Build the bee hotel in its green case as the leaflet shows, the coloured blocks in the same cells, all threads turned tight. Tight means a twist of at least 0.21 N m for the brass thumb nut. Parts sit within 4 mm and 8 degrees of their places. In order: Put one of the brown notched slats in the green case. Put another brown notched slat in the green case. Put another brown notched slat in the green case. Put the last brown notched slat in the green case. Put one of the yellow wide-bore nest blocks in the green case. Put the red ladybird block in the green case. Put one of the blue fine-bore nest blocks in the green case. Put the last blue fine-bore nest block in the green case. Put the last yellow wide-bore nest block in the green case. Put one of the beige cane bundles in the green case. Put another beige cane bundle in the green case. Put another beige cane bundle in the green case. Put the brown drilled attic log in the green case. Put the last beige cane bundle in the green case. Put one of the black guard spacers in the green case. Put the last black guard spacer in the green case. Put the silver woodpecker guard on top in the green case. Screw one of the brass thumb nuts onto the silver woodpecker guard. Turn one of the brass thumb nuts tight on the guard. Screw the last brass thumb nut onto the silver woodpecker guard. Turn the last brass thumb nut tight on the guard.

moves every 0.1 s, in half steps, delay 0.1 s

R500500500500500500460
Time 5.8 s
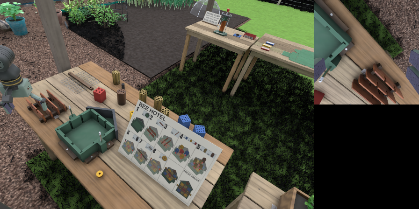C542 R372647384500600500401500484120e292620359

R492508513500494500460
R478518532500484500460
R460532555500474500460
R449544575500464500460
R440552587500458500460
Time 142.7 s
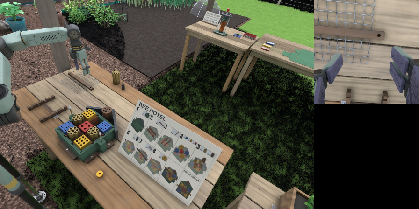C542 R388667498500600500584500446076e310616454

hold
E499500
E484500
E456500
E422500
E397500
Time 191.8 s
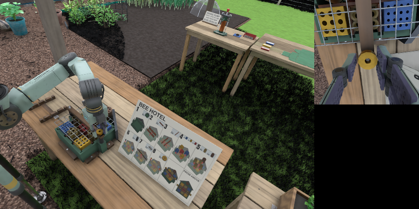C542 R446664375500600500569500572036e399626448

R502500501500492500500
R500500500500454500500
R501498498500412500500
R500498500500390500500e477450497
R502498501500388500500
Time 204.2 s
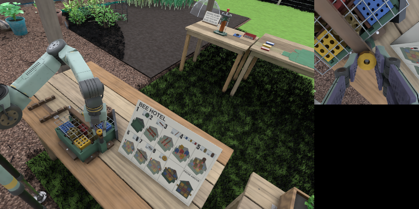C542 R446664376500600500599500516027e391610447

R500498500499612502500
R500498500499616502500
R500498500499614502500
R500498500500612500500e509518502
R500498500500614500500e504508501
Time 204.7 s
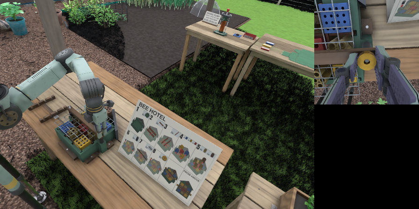C542 R447664376500600500567500426027e396621449

R500500500500614500500e498496499
R500498500500614500500e500502500
R502498501500612500500e498496499
R502498501500612500500e503502500
R502498501500616500500e500498500
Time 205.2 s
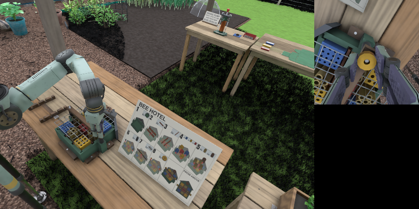C542 R447664376500600500462500407027e396622449

R502498501500614500500e501500498
R503498500500614500500e498494499
R503498500500614500500e500498500
R503498500500614500500e497492500
R503498500498614499500e500500500
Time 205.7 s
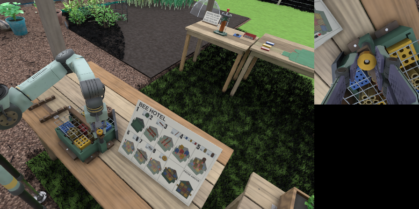C542 R447664376499600500404499473027e397622448

R503498500498616499500e500500500
R503498500498616499500e503504500
R503498500498612499500e498496499
R503498500498614499500e500500500
R503498500500614497500e498496499
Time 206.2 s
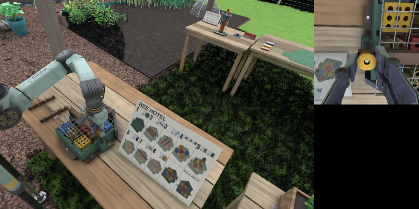C542 R446664376499600500433499575027e397622448

R503498500500616497500e504504498
R501498498498616499500e497496500
R501498498498614499500
R501498498498614499500e499500502
R501498498498616499500e502506501
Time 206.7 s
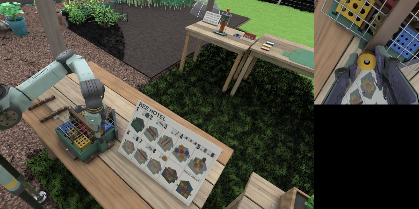C542 R446664376499600501519500598027e397622448

R501498498498598499500
R501498498498556499500
hold
hold
R502498497497500500510
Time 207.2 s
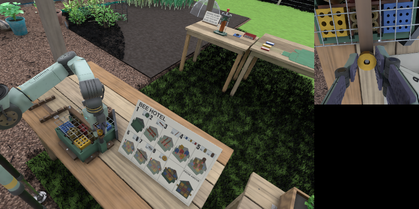C542 R446664376500600501568500573027e398625449

hold
hold
hold
R500502500500496500500
R500502500500464500500
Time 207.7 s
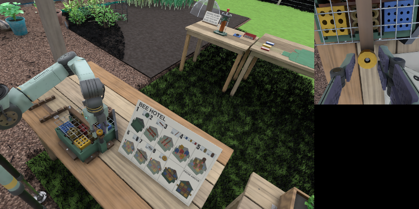C542 R447664376500600500568501573037e398625449

R500500500500420500500
R500498500500394500500
R500498500500386500500e478446493
R503500500500384500500
R503500500500384500500e491478496
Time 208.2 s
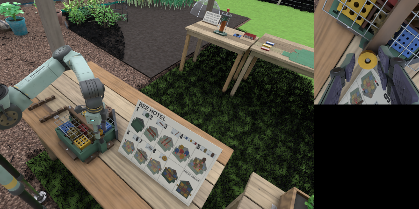C542 R447664375500600500488500599037e393614448

R502500501500384500500e498492496
R500500500500388500500e504504498
R500498500500386500500
R500500500500384500500e500500500
R500500503500386500500e502504501
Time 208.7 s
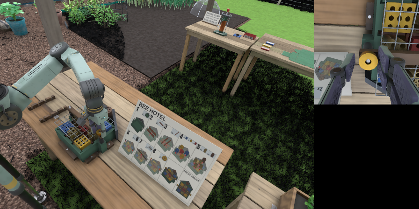C542 R447664376500600500414500551037e393613447

R502502501500386500500e503510502
R502500501500386500500e497498500
R500500500500386500500e497498500
R499500502500384500500e500506503
R499500502500384500500e499500502
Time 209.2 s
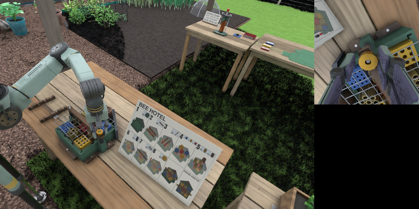C542 R447664376500600500412500453037e393613447

R499500502500384500500e499500502
R499498502500388500500e497496500
R498500499500384500500e502506501
R498500499500386500500e498496499
R498500499500384500500e500500500
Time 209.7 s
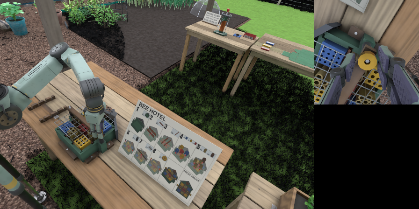C542 R447664376500600500505500400037e392613448

R499500502500388500500e500500500
R500500500499388502500e502504501
R500500500500384500500e498496499
R498500499500384500500e498496499
R498500499500386500500e503506500
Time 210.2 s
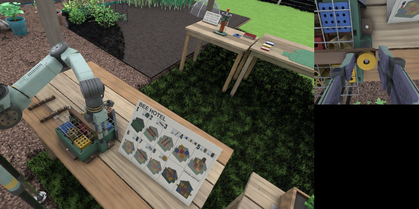C542 R447664376500600500582500442037e392613448

R498500499500386500500e501500498
R500500497500388500500
R500500497500422500500
R500500500500466500500
hold
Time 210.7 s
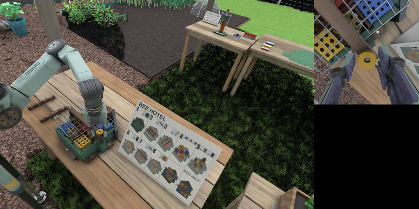C542 R446664375500600500597500523037e391609447

hold
R500500500500500500484
hold
hold
hold
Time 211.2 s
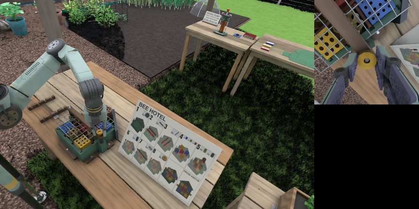C542 R447664376500600500597500525029e391609447

hold
hold
R500498500500504500500
R499498502500538500500
R500498503499580502500e517540511
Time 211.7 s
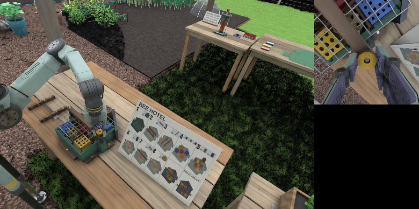C542 R446664376500600500598500522028e391609447

R500498503499606502500
R500498503500612500500e524552508
R500498503500614500500
R500498503500612500500e510524503
R502498501498616499500e504512501
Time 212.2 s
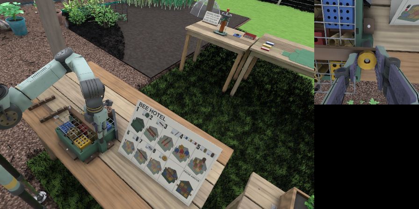C542 R446664376499600500567500426027e396622449

R502498501498614499500e497496500
R502498501498616499500e500502500
R502498501500614497500e497496500
R502498501500614497500e501502498
R503498500500612500500e497492500
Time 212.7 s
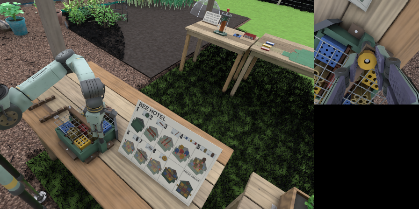C542 R447664376500600500473500404027e396622449

R503498500500616500500e504500498
R503498500498616499500e498494499
R503498500498614499500e500502500
R503498500498614499500e498494499
R501498498498616499500e503504500
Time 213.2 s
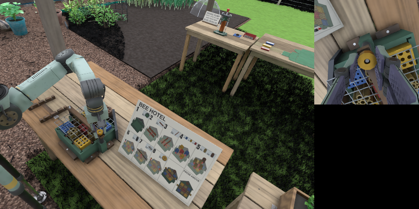C542 R447664376499600500404499473027e396622449

R501498498498616499500e498494499
R501498498498616499500e501500498
R501498498498614499500e498494499
R501498498498616499500e504504498
R501498498498616499500e498494499
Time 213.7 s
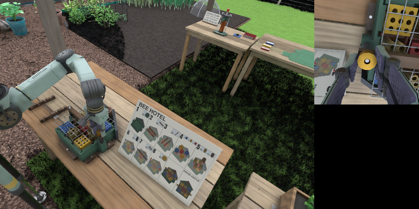C542 R447665376499600500427499569027e397622448

R500498497498612499500e500500500
R498498499498614499500e503506500
R498498499498614499500e499502502
R498498499498616499500e499502502
R498498499498614499500e495498504
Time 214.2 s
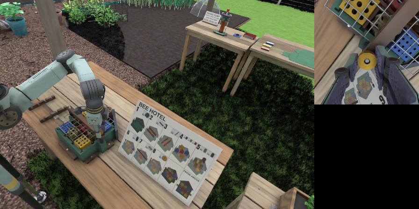C542 R447665376499600500510500599027e397622448

R500498500497610500500
R500498500497578500500
hold
R500498500500508500500
hold
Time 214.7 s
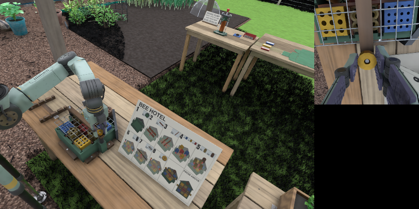C542 R447665376500600500568500573027e398625449

hold
R500498500500500500510
hold
hold
hold
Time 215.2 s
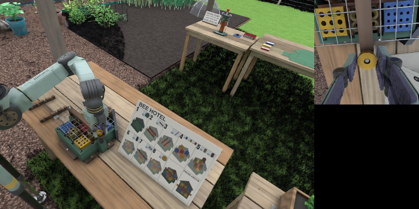C542 R447664376500600500568500573035e398625449

R500500500500496500500
R500500500500464500500
R501500498500424500500
R501500498500398500500
R500500500500392500500e479452494
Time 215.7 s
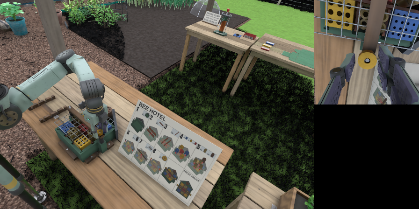C542 R447664376500600500539500592037e397622449

R500500500500390500500
R502498501500390500500e488472496
R502498501500390500500e494486498
R502500501500388500500e500500500
R500500500500390500500e498496499
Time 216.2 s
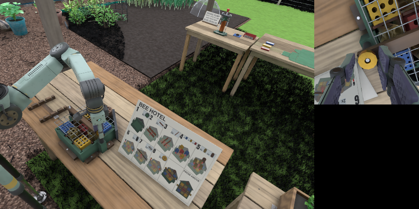C542 R447664376500600500445500584037e393613447

R501500498500390500500e500502500
R502500501500392500500e498498499
R502500501500392500500e503510502
R500500503500390500500e499500502
R500500500500388500500e502504501
